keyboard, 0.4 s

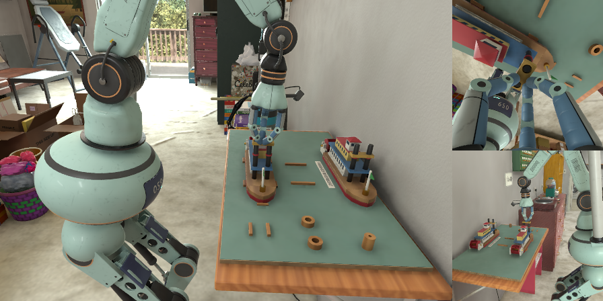R 100 288 706, -9 100 2, -8 1 -100, 7, tips 0 -23 146, 6 2 146, -5 2 147. Base. Camera 451, 1 42 91, 100 -1 0

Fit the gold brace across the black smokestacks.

> f9 q1 x1
